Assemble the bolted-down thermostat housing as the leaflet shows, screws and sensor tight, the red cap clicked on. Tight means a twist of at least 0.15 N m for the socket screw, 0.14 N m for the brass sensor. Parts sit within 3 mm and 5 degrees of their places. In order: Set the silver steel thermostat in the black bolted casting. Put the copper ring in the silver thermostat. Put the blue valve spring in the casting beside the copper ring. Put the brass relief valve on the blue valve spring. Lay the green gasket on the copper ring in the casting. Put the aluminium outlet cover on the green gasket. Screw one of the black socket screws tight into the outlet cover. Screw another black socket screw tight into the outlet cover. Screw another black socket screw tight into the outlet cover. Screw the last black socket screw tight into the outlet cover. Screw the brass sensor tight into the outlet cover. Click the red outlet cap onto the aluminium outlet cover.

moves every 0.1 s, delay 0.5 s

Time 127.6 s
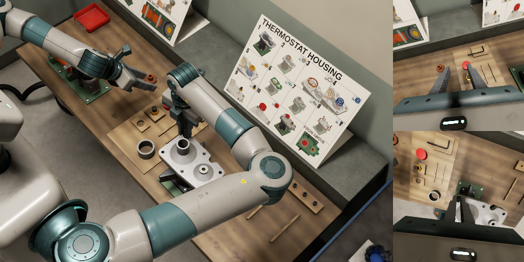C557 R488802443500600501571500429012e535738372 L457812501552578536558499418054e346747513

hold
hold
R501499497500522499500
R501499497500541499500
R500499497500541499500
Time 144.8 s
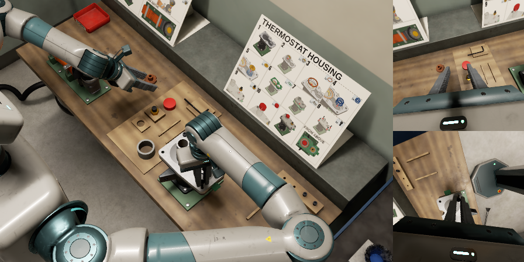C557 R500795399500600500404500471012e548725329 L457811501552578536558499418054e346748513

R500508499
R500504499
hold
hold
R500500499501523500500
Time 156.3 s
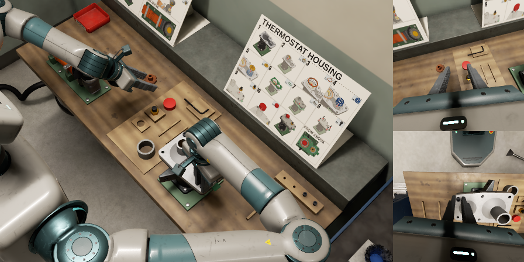C557 R500802399500600500435500576018e548731329 L457812501552578536558499418054e346747513

R500499499500467500482
R500499499500503500500
R499499499500536500500
R500500499500559500500
R500500499500571500500e500504499
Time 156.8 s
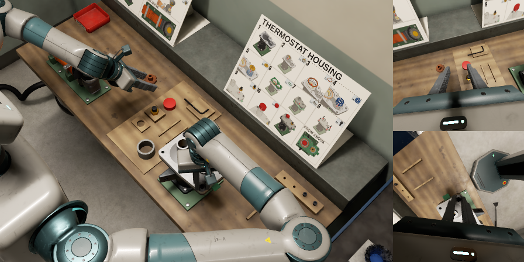C557 R500802399500600500403500476018e548729330 L457811501552578536558499418054e346748513

R500500499500574499500
R499500499500576499500
R499499499500576499500
R499499499500576500500e500505499
R499499499500576500500
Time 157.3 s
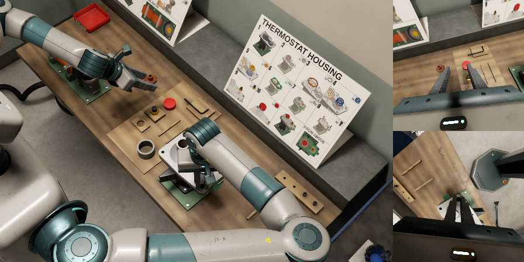C557 R500802399500600500400500506012e548730329 L457812501552578536558499418054e346747513

R498499499500576500500
R498499500500576500500
R498499500500575500500e500506499
R498499500501575500500
R498499500501576499500
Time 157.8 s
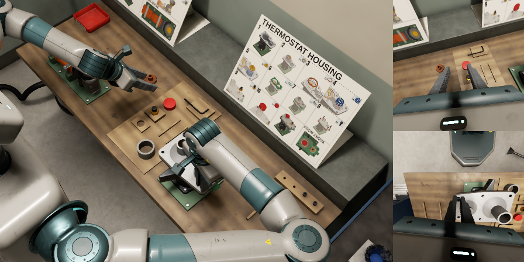C557 R500802399501600500454501589012e548732329 L457812501552578536558499418054e346747513

R498499501500576499500e500505501
R499499501500576499500
R499499501501576500500
R499499501501576499500e500505499
R499499501501576499500
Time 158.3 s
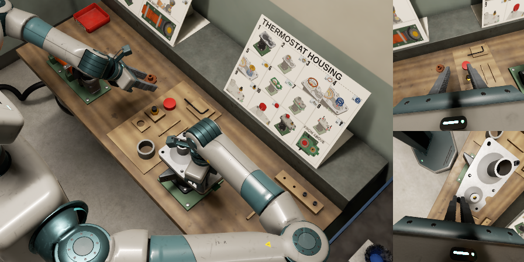C557 R500802399500600499553500585012e548734329 L457811501552578536558499418054e346747513

R499499501501576499500
R500499501501576499500
R500499501501576499500e499504501
R500499501500576499500
R500499501500576499500
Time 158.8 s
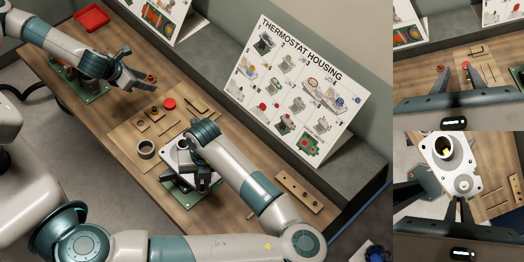C557 R500802399500600499600500497012e547736329 L457811501552578536558499418054e346747512

R500499501500576499500
R500499501500561499500
R501499500500539499510
R501499500500504499506
R500499499500470500500e501495500
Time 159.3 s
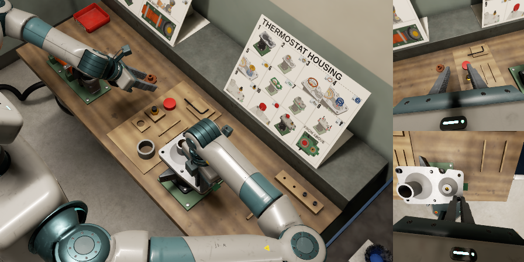C557 R500802399500600499539499408012e547738329 L457811501552578536558499418054e346748513

R499499499501444500500
R499499499501431500500
R499499499500426500500
R499499499500425501500e501494500
R499499500500424501500
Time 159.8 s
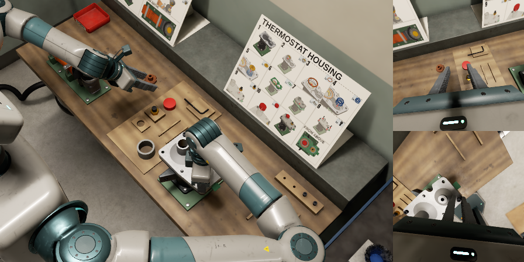C557 R500802399500600499492499400018e547740329 L457812501552578536558499418054e346748513

R500499499500424501500
R499500499500424500500e501494501
R500499499500424500500
R499499499501424500500
R499499499500424501500
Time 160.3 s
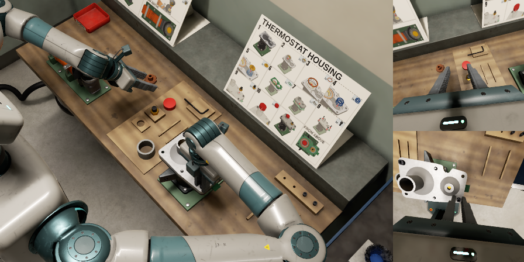C557 R500802399500600500575499434018e547738329 L457811501552578536558499418054e346747513

R499500499500424501500e501493500
R500499499500424501500
R500499499500424500500
R499499499500424500500
R499500499500424500500e500496502
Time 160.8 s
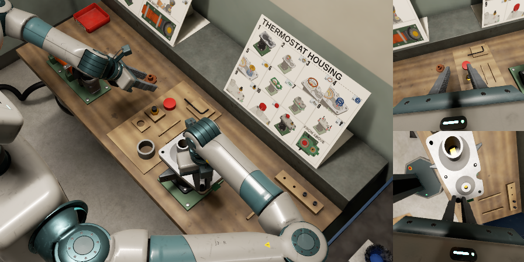C557 R500802399501600500591499542018e548735329 L457812501552578536558499418054e346747512

R499499500500424501500
R499499500500425501500
R500499499500425500500e500494502
R499500499500424500500
R499499499500424500500
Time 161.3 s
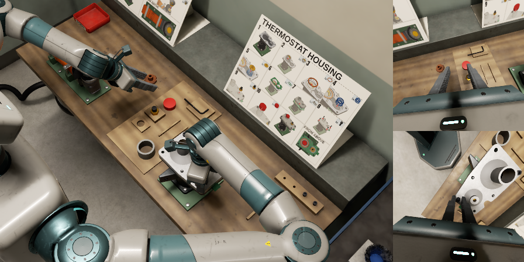C557 R500802399501600500520500598018e548733329 L457812501552578536558499418054e346748513

R499499499500424500500e500494502
R499499499500424501500
R500499499500424501500
R500499499500435500500
R500499499500457500500
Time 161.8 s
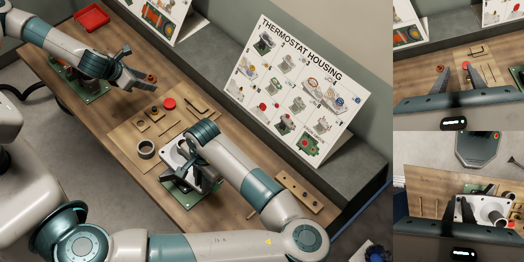C557 R500802399501600500426501567018e548731329 L457811501552578536558499418054e346747513

R499499499500478500500
hold
hold
hold
hold
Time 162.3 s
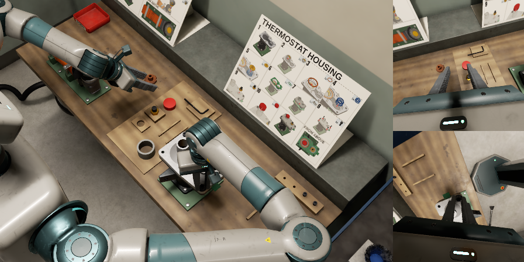C557 R500802399500600500403500475018e548729329 L457812501552578536558499418054e346748513

R500500499500523500482e500500500
R500500499500546499500
R500500499500565499500
R500500499500573499500e500504500
R499499499500575499500
R499499499500576499500
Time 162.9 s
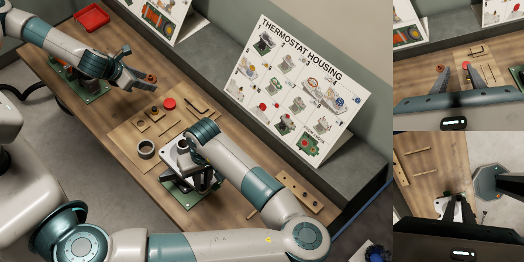C557 R500802399500600499407500464018e548729330 L457811501552578536558499418054e346747513

R499499499500575499500
R499499499501576500500e499505499
R499499499501576500500
R498499499501576500500
R498499500500576500500
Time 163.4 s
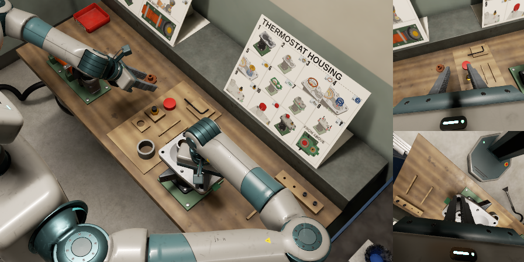C557 R500802399500600499408500540012e548730330 L457812501552578536558499418054e346748513

R498499500500576500500e500505500
R498499500500576500500
R498499500501576500500
R498499501501575499500
R499499501501575499500e499505501
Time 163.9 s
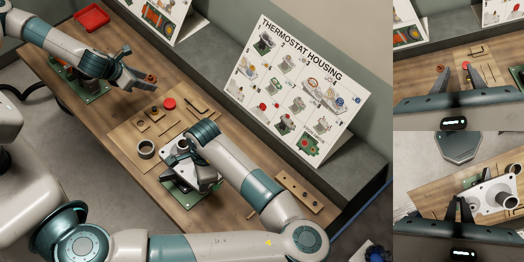C557 R500802399501600500488500599012e548732329 L457811501552578536558499418054e346747513

R499499501500576499500
R499499501501576500500
R499499501501576499500
R499499501501576499500e499505501
R500499501501576499500
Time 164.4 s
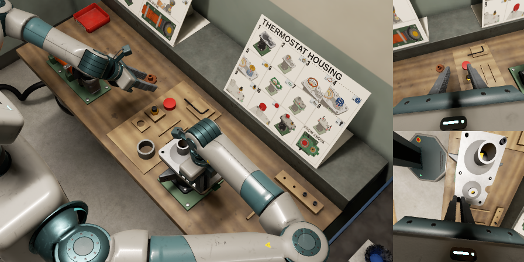C557 R500802399500600499579500561012e548735329 L457811501552578536558499418054e346748513

R500499501501576499500
R500499501500576499500
R500499501500576499500e499506502
R500499501500574499500
R500499501501557499500
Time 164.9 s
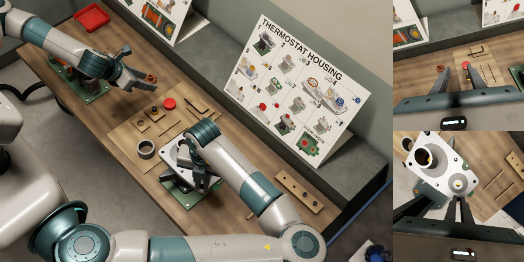C557 R500802399500600499589499454012e547737329 L457811501552578536558499418054e346747512

R501499500501533499510
R501499500501497500506
R500499499500464500500
R499500499500441500500e501493501
R499499499500430500500
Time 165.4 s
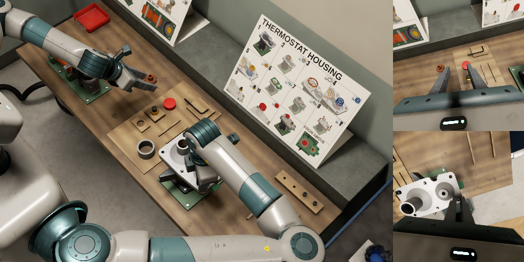C557 R500802399500600499506499400012e547740329 L457811501552578536558499418054e346747513

R499499499500426500500
R498500499500424501500
R499499500500424501500
R499499499500424501500e501493500
R500499499500424501500
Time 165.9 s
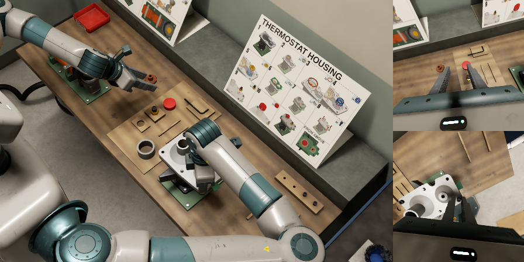C557 R500802399500600500518500402018e547740329 L457812501552578536558499418054e346747513

R500499499500424500500
R500499499501424500500
R499499499500424500500e501495501
R499500499500424501500
R499499499500424501500e501493500
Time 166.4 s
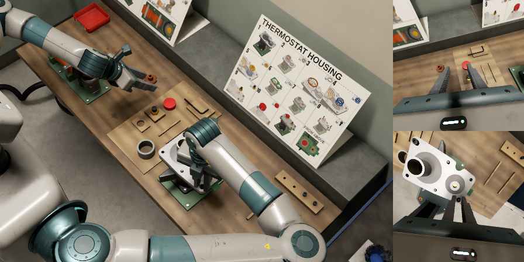C557 R500802399500600499597500475018e547736329 L457812501552578536558499418054e346747513

R499499499500424501500
R499499500500424501500
R499500500500424500500e500494503
R499499500500424500500
R499499499500424500500
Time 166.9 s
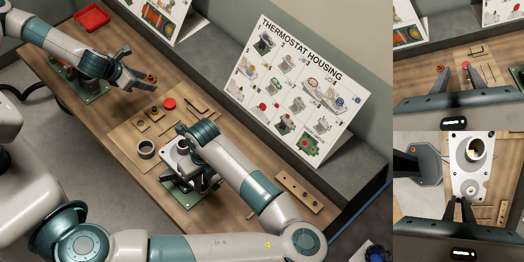C557 R500802399501600500578500563018e548735329 L457812501552578536558499418054e346748513

R499499498500424500500
R499500499500424501500e500493502
R499499499500424500500
R500499500500425500500
R499499499500425500500
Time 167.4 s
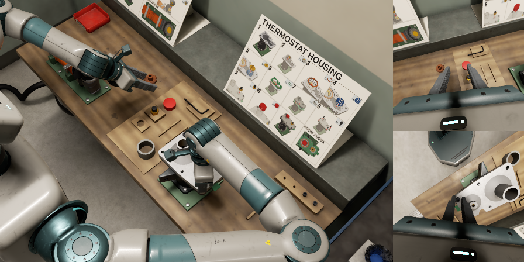C557 R500802399501600500475500597018e548732329 L457811501552578536558499418054e346747513

R500499499500425501500
R500499499500438501500e500497500
R500499499500461500482
R499499499500496500500
R499500499500531499500
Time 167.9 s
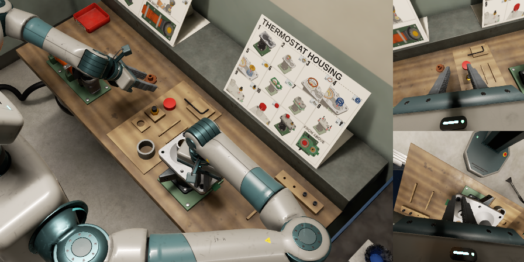C557 R500802399501600500404501528018e548730330 L457812501552578536558499418054e346748513

R500500499500557499500e500502501
R500500499500571499500
R500500499500576499500
R499500499500578500500
R499500499500578500500
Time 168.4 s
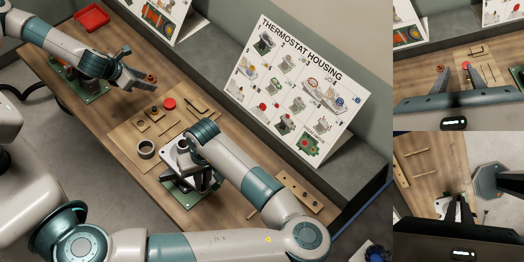C557 R500802399500600500404500470012e548729330 L457811501552578536558499418054e346747513

R499500499500578500500e500504499
R499500499500578499500
R499500499500578499500
R498500500500578499500
R498500500501578500500
